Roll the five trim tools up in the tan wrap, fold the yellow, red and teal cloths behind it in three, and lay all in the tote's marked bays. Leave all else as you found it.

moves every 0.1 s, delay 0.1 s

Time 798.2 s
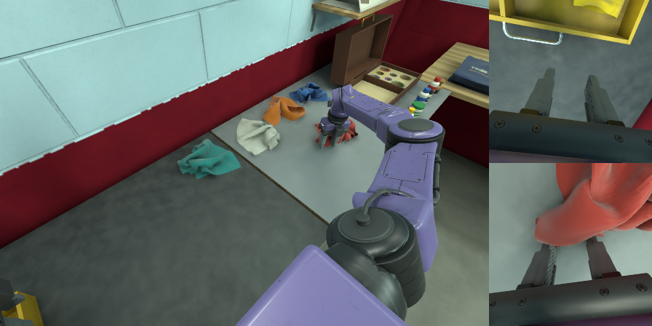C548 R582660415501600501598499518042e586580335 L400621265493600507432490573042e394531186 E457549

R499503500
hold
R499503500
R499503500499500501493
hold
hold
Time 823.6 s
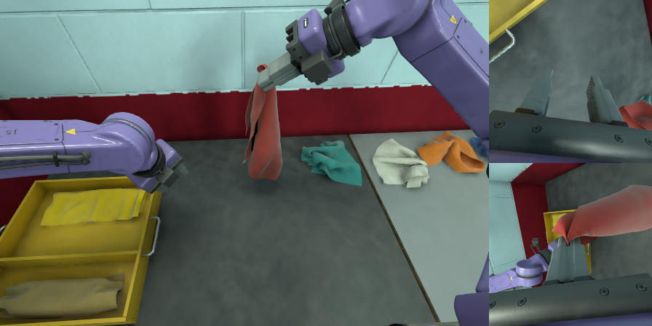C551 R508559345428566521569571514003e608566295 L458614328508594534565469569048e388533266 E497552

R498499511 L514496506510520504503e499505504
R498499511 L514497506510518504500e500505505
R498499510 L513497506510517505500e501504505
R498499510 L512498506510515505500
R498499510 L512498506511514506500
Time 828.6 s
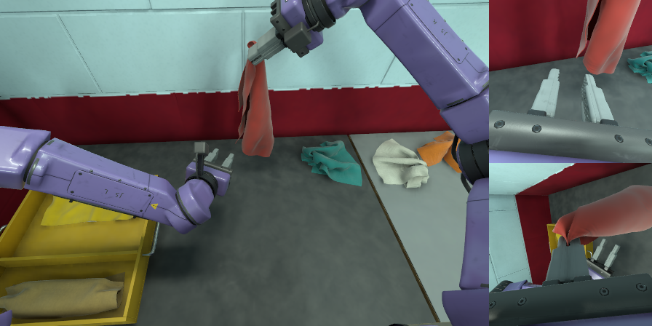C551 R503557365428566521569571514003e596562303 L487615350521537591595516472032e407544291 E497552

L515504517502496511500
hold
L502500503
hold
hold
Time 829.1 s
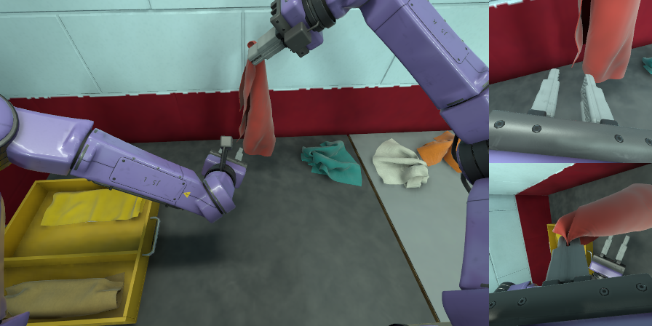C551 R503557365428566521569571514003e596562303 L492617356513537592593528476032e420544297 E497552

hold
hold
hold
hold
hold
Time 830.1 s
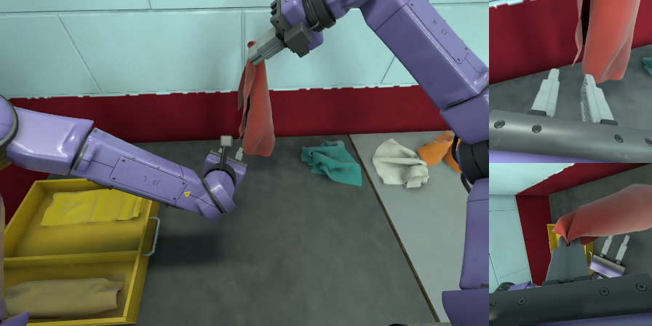C551 R503557365428566521569571514003e596562303 L492617356513537592593528476032e420544297 E497552

hold
hold
hold
hold
hold
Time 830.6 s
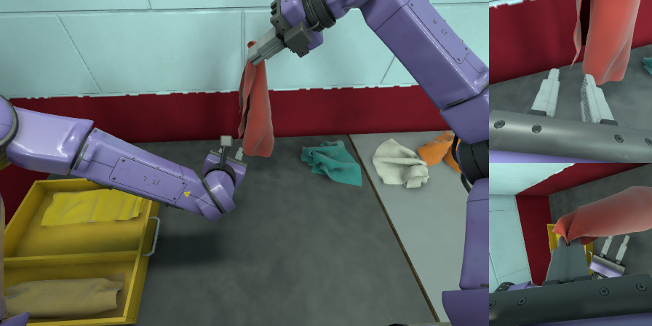C551 R503557365428566521569571514003e596562303 L492617356513537592593528476032e420544297 E497552

hold
hold
hold
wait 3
L501501504
L502503510501500500496
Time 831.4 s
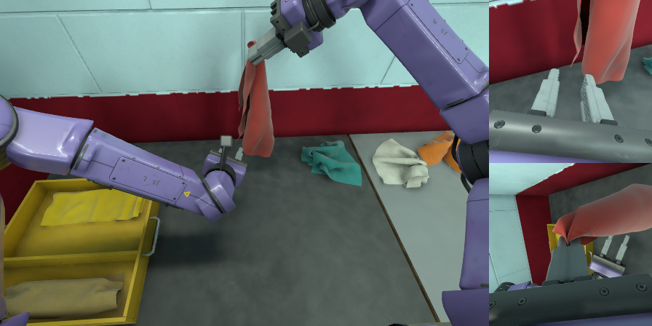C551 R503557365428566521569571514003e596562303 L492617356513537592593528476032e420544297 E497552

L503505518e503507504
L505507525e505511506
L505508530
L505507531500500500496
L505507527
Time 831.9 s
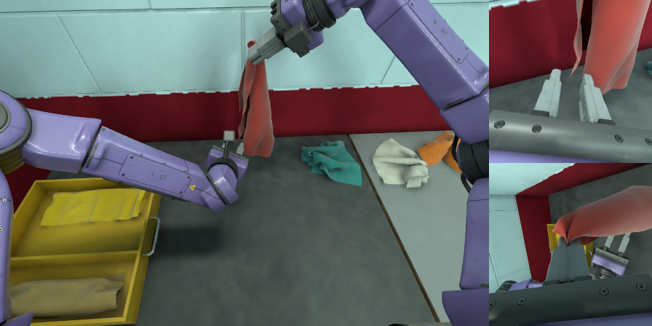C551 R503557365428566521569571514003e596562303 L493618363512536592593528477028e422546298 E497552

L504505521
hold
L501502506
hold
hold
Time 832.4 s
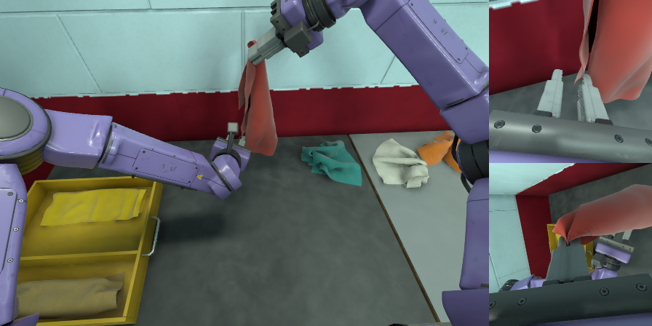C551 R503557365428566521569571514003e596562303 L494620371512536592593528477024e425548300 E497552

hold
hold
hold
L500499500
hold
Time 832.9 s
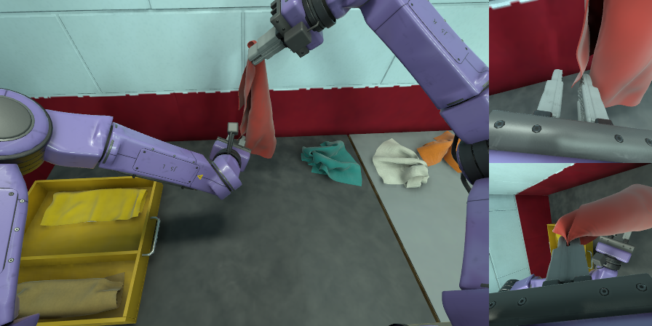C551 R503557365428566521569571514003e596562303 L494621371512536592593528476024e425549300 E497552

hold
hold
hold
hold
hold
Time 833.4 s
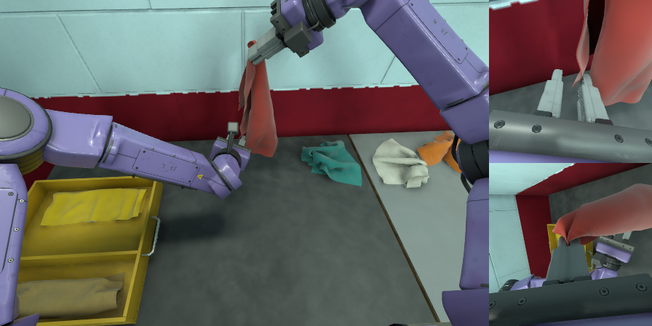C551 R503557365428566521569571514003e596562303 L494620371512536592593528476024e425548300 E497552

hold
hold
hold
hold
hold
L500500500500500500492
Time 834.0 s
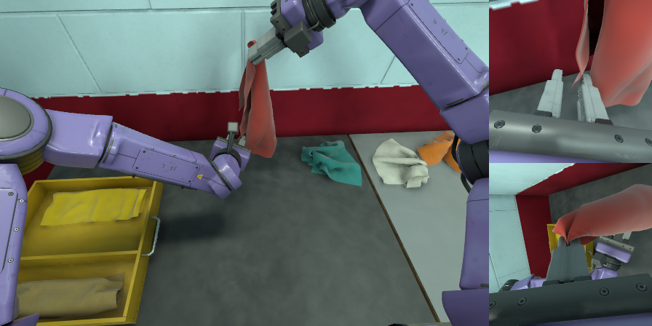C551 R503557365428566521569571514003e596562303 L494620371512536592593528476024e425548300 E497552

hold
hold
hold
L501501500500500500493
L501501501
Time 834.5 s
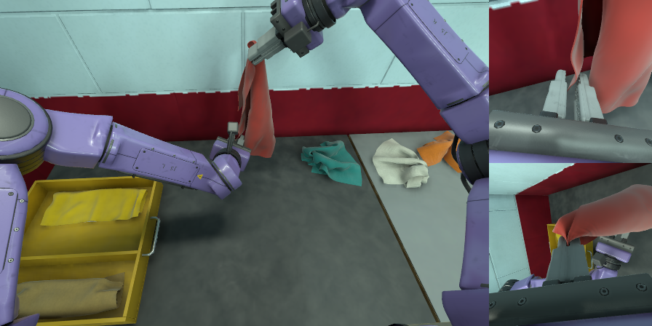C551 R503557365428566521569571514003e596562303 L494620371512536592593528476007e425548300 E497552

L501501501500500500495
hold
L500500501
L500500501
hold
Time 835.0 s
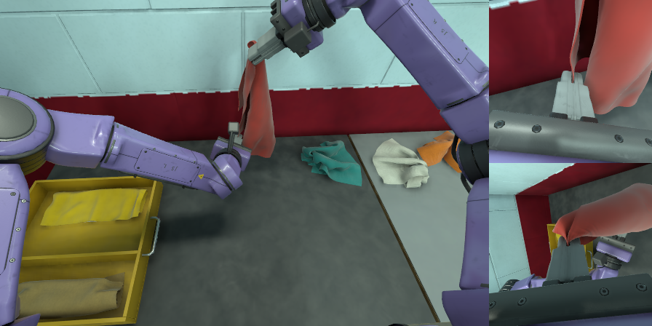C551 R503557365428566521569571514003e596562303 L495621372512536592593528476002e425549300 E497552

hold
hold
hold
hold
hold
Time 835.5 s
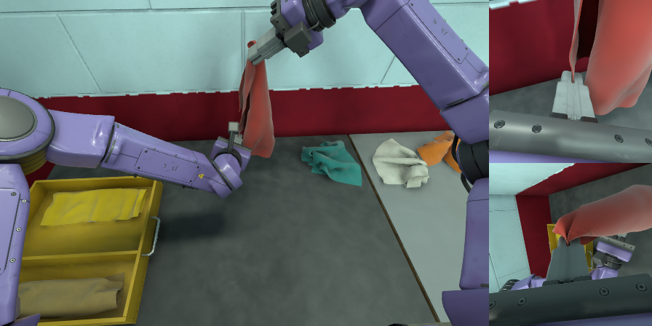C551 R503557365428566521569571514003e596562303 L495621372512536592593528476002e426549300 E497552

hold
hold
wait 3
R500500500
R501501500 L496498499499500498500
R503503500501500500500 L491496498497500495500
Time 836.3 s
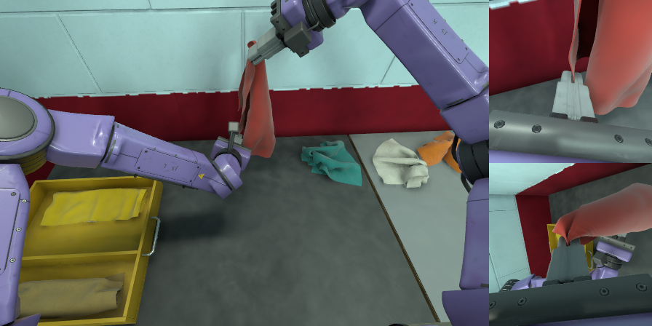C551 R503557365428566521569571514003e596562303 L495621372512536592593528476002e426549300 E497552

R507506500502501500500 L482491496495499491500
R509509500504502500500 L475488495493499487500e462492486
R513513500505502500500 L468483493491499483500e451491479
R514516500506503499500 L465479492489499480500e445491473
R516518501507503499500 L464476492488500479500
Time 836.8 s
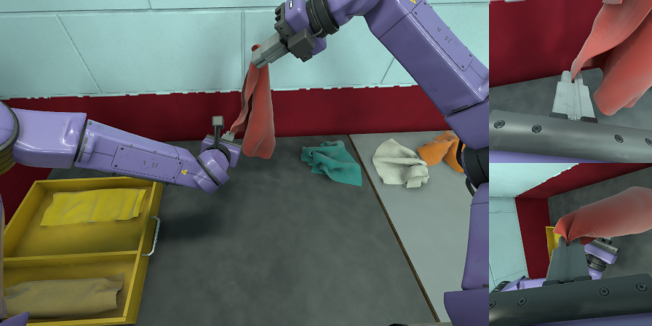C551 R506560365428565524569571515003e599564302 L488618370516540590596515476002e415546296 E497552

R516519501507503499500 L465474491487501479500
R516521500508503499500 L470472492488502481500
R515522500508503499500 L476470492488503484500
R513525499509504499500 L483466494489505487500
R512528498510504498500 L489462494490506489500
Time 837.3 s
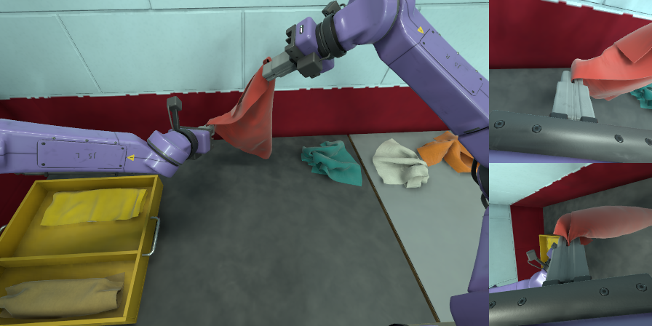C551 R512567366430563533571568519003e607569297 L475608367529548583596485475002e396542283 E497552

R511533496512504497500 L493456495491508491500
R511537494513503496500 L496452494491508492500
R509536493514503496500e518518481 L498453495491508494500
R508533492513502496500 L498454497493507495500
R507530492512502496500 L497454499495505495500
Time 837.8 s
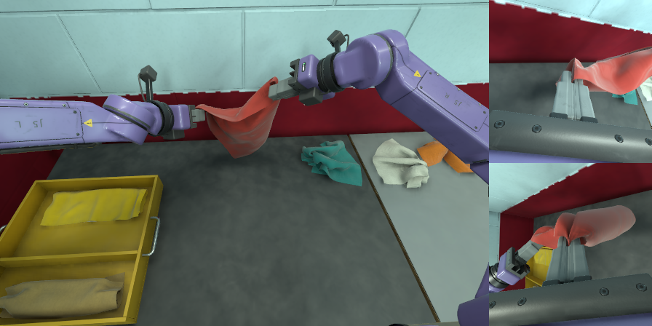C551 R516580365434559546574562526003e615575290 L472593364543555572590470468002e398525269 E497552

R507529492513502495500 L496453500495504496500
R505528491514502494500 L496455499494504496500
R501526490515502492500 L499460498492504497500
R497524490515502491500 L504465497491504497500
R494522490516502489500 L511469498491504498500
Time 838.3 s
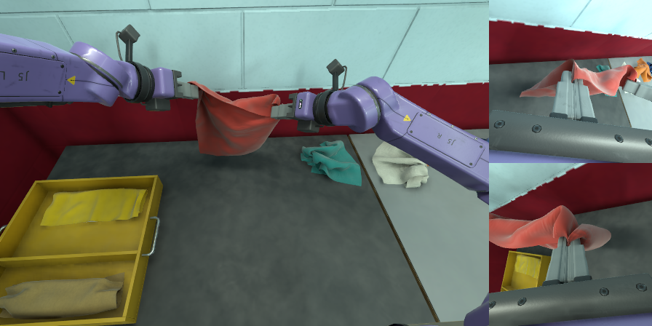C551 R518591362440554558579551534003e619580283 L471576364551558564586463465002e431504256 E497552

R491520489516501487500 L517470499492504498500
R489518489517501486500 L522472500493503498500
R487517489517501485500 L525472501493503498500
R486515489517501485500 L525474501493503498500
R485514489516501485500 L525476502494503499500
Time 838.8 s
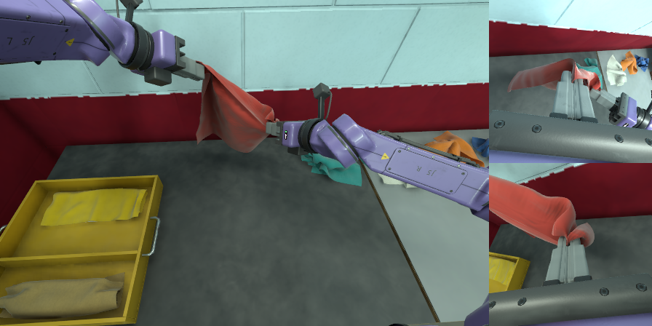C551 R515599358449549571586529542003e619582284 L477564364555563555583457466002e444503254 E497552

R486512490515501486500 L524479502495502499500
R487511492513501488500 L522481502496502499500
R490508494510501490500 L517485501497501498500
R493507495506501493500 L512488501498501498500
R496505497503501495500 L507492501
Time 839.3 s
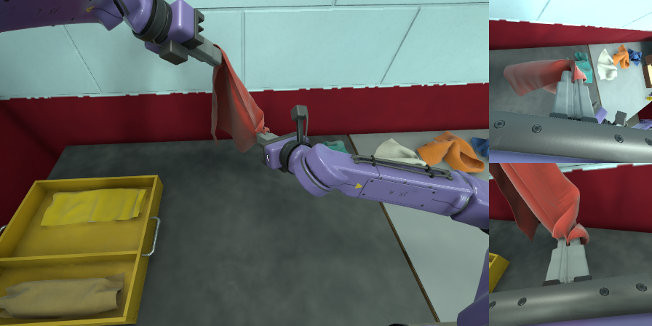C551 R510603354458541581589505544003e614584289 L487557364557566548582454466002e452505256 E497552

hold
hold
hold
hold
hold
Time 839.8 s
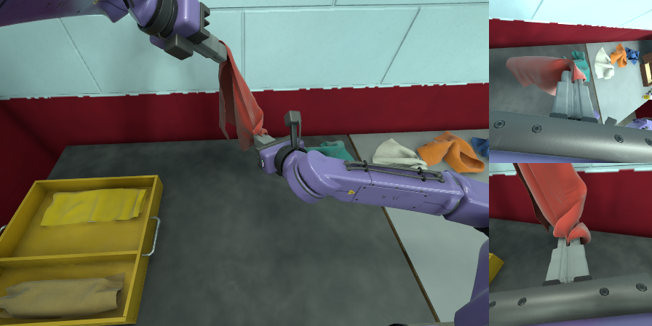C551 R508604353460540582590500544003e613584290 L489555365558567547582453467002e453505256 E497552

hold
hold
hold
hold
hold
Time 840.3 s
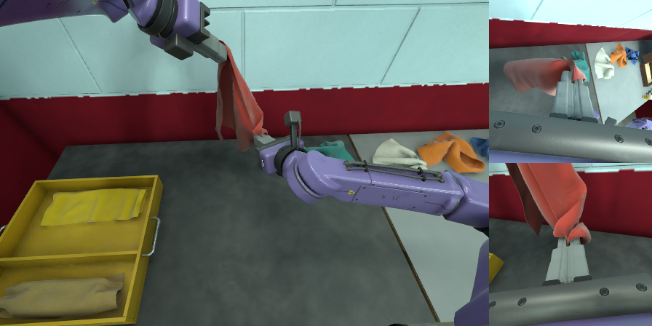C551 R508604353460540582590500544003e613584290 L489555365558567547581453467002e453505256 E497552

hold
hold
R502503500499500500509
hold
hold
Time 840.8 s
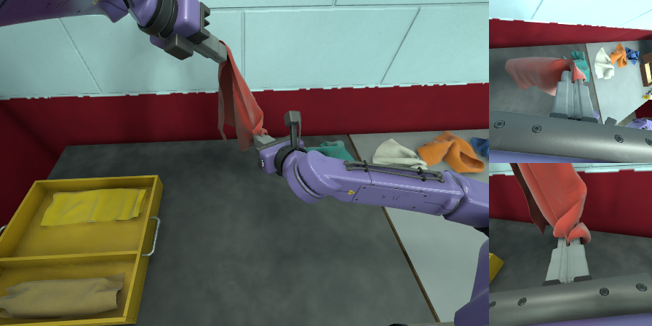C551 R509604353460540582590500544010e613584290 L489555365558567547581453467002e453505256 E497552

R500500500
R500500500499500500512
R500500499
R501501498500500500511
R501501497
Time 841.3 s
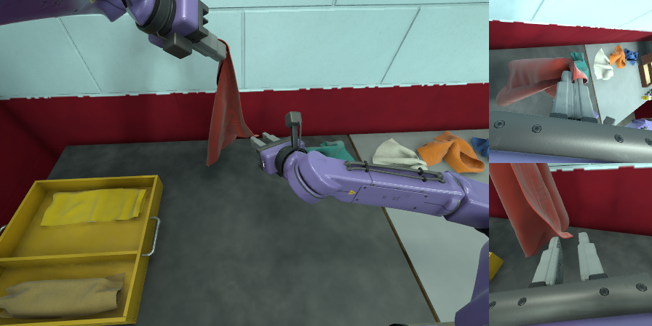C551 R509605353460541582590500544024e613584290 L488555365558566547581452466002e452505256 E497552

R502502496
R502502492 L500498500
R502503487501500500504 L500495500
R503504479502500501500 L500491500
R503505473503500501500 L500488499
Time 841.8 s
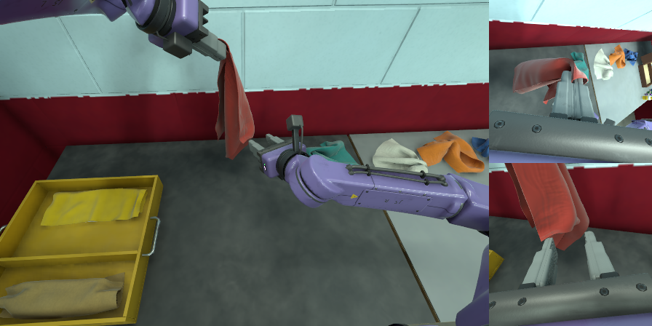C551 R510605351460540582590500544039e614585289 L488554365558566547581452466002e452505256 E497552

R503504473503500501500e507508490 L500487499
R502503476503500501500 L500488500
R502502484 L500492500
hold
hold
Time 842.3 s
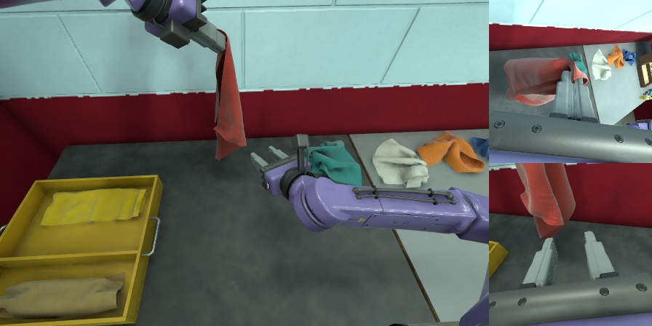C551 R511607342459537584590500544039e617587285 L488550365558566547581452466002e453505255 E497552

hold
hold
hold
hold
hold
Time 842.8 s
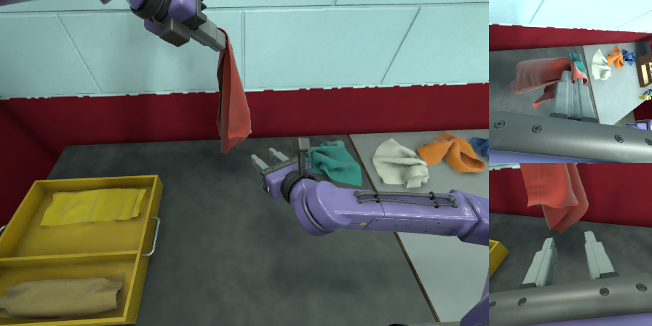C551 R511607341459536584590500544039e617587285 L488549365558566547581452466002e453505255 E497552

hold
hold
hold
hold
hold
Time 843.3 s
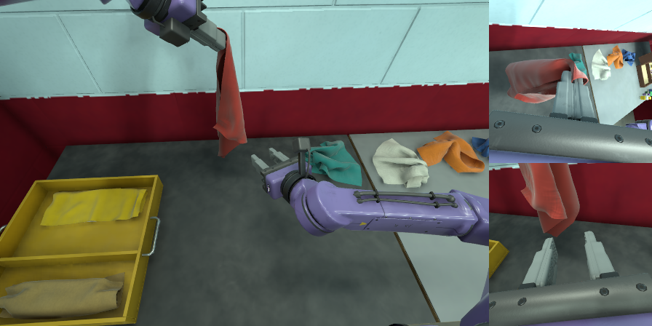C551 R511607341459536584590500544039e617587285 L488550365558566547581452466002e453505255 E497552

hold
hold
hold
hold
hold
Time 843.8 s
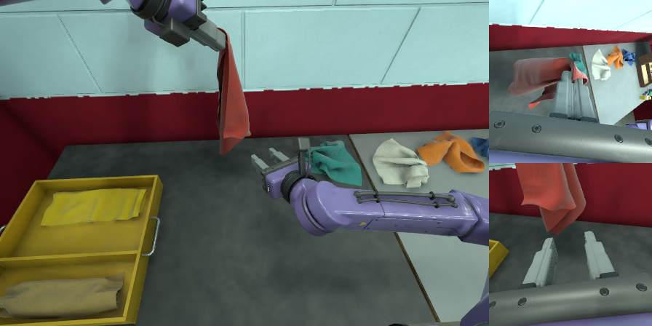C551 R511607341459536584590500544039e617587285 L488550365558566547581452466002e453505255 E497552

hold
hold
hold
hold
hold
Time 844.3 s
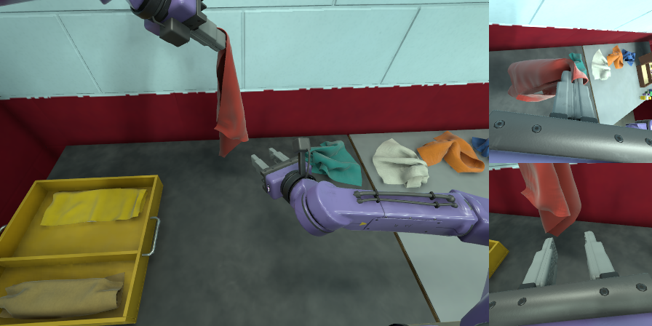C551 R511607341459536584590500544039e617587285 L488550365558566547581452466002e453505255 E497552

hold
hold
hold
hold
hold
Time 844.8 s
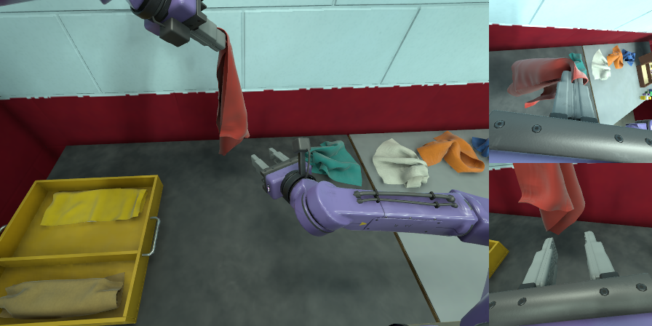C551 R511607341459536584590500544039e617587285 L488550365558566547581452466002e453505255 E497552

hold
hold
hold
hold
hold
